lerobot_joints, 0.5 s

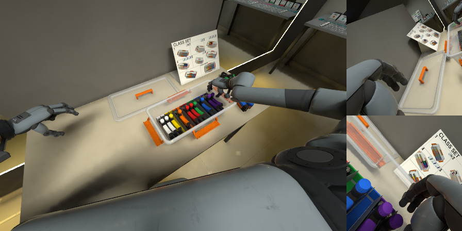R joints 38 86 -68 103 49 -16 29, 601 -380 114, 19 -7 -98, 89 43 14, 45, tips 17 16 123, 26 77 124, 6 77 124, -13 42 61. L joints -48 76 39 131 110 -35 -32, 440 351 254, 27 -23 -93, -75 55 -36, 74, tips 17 -1 123, 28 -92 124, 6 -92 125, -13 -40 66. Torso joints 677. Base. Camera 120 -15 660, 55 -11 -83, -20 -98 0
{"right_j1.pos": 37.5, "right_j2.pos": 85.8, "right_j3.pos": -68.3, "right_j4.pos": 103.0, "right_j5.pos": 48.7, "right_j6.pos": -15.7, "right_j7.pos": 28.6, "right_grip.pos": 46, "right_thumb_x.pos": 17.1, "right_thumb_y.pos": 15.9, "right_thumb_z.pos": 123.1, "right_index_x.pos": 26.3, "right_index_y.pos": 76.6, "right_index_z.pos": 124.4, "right_middle_x.pos": 5.6, "right_middle_y.pos": 77.2, "right_middle_z.pos": 123.8, "right_ring_x.pos": -13.3, "right_ring_y.pos": 41.5, "right_ring_z.pos": 61.1, "left_j1.pos": -47.9, "left_j2.pos": 75.5, "left_j3.pos": 39.2, "left_j4.pos": 131.5, "left_j5.pos": 110.4, "left_j6.pos": -35.5, "left_j7.pos": -32.2, "left_grip.pos": 78, "left_thumb_x.pos": 17.4, "left_thumb_y.pos": -1.1, "left_thumb_z.pos": 123.1, "left_index_x.pos": 27.7, "left_index_y.pos": -91.8, "left_index_z.pos": 124.5, "left_middle_x.pos": 5.6, "left_middle_y.pos": -92.2, "left_middle_z.pos": 124.6, "left_ring_x.pos": -13.1, "left_ring_y.pos": -40.2, "left_ring_z.pos": 66.5, "t1.pos": 677.2, "forward.pos": 0.0, "left.pos": 0.0, "turn_left.pos": 0.0}

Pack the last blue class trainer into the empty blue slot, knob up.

{"right_j1.pos": 43.2, "right_j2.pos": 92.4, "right_j3.pos": -69.2, "right_j4.pos": 109.3, "right_j5.pos": 58.3, "right_j6.pos": -18.9, "right_j7.pos": 24.0, "right_grip.pos": 46, "right_thumb_x.pos": 17.2, "right_thumb_y.pos": 15.6, "right_thumb_z.pos": 123.9, "right_index_x.pos": 26.3, "right_index_y.pos": 77.2, "right_index_z.pos": 124.9, "right_middle_x.pos": 5.6, "right_middle_y.pos": 77.2, "right_middle_z.pos": 124.8, "right_ring_x.pos": -13.3, "right_ring_y.pos": 40.5, "right_ring_z.pos": 66.1, "left_j1.pos": -48.0, "left_j2.pos": 75.6, "left_j3.pos": 39.3, "left_j4.pos": 131.5, "left_j5.pos": 110.4, "left_j6.pos": -35.4, "left_j7.pos": -32.2, "left_grip.pos": 77, "left_thumb_x.pos": 17.3, "left_thumb_y.pos": -1.4, "left_thumb_z.pos": 123.1, "left_index_x.pos": 27.2, "left_index_y.pos": -91.6, "left_index_z.pos": 124.5, "left_middle_x.pos": 5.6, "left_middle_y.pos": -92.2, "left_middle_z.pos": 124.6, "left_ring_x.pos": -13.3, "left_ring_y.pos": -39.9, "left_ring_z.pos": 66.3, "t1.pos": 677.2, "forward.pos": 0.0, "left.pos": 0.0, "turn_left.pos": 0.0}
